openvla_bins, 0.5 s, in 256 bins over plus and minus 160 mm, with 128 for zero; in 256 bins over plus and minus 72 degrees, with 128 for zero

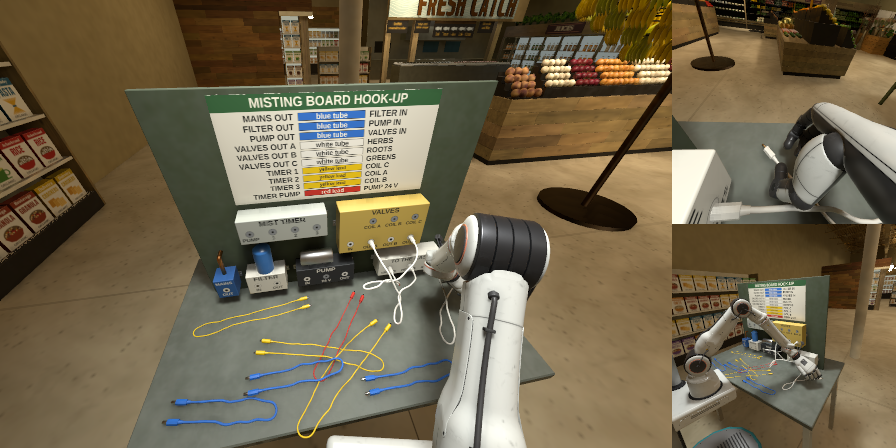R 474 234 972, 8 45 89, 98 11 -15, 16, tips 24 41 155, 25 93 157, 9 62 105, -14 57 94, -30 55 84. Base. Camera 1584, 0 -81 -59

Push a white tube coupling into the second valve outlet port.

128 128 135 128 128 128 29 128 127 128 128 128 128 128 128 128 128 128 128 128 128 128 128 128 128
